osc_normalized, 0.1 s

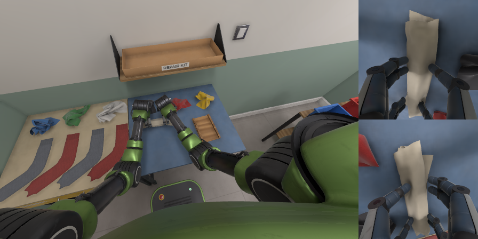R 594 -36 812, -15 2 -99, -99 5 15, 35, tips 0 -24 144, 12 27 146, -12 27 146. L 604 83 806, -16 1 -99, 99 -5 -16, 40, tips 0 30 146, 12 -28 147, -12 -27 146. Base. Camera 97 -16 1605, 51 -12 -85, -23 -97 0

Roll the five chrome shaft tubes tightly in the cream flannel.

[0.000, 0.000, 0.000, 0.000, 0.000, 0.000, 0.21, 0.000, -0.006, 0.002, 0.000, 0.000, 0.000, 0.000, 0.000, 0.000, 0.000, 0.000, 0.000, 0.000, 0.000, 0.000, 0.41, 0.000, -0.008, 0.001, 0.000, 0.000, 0.000, 0.000, 0.000, 0.000, 0.000, 0.000, 0.000]
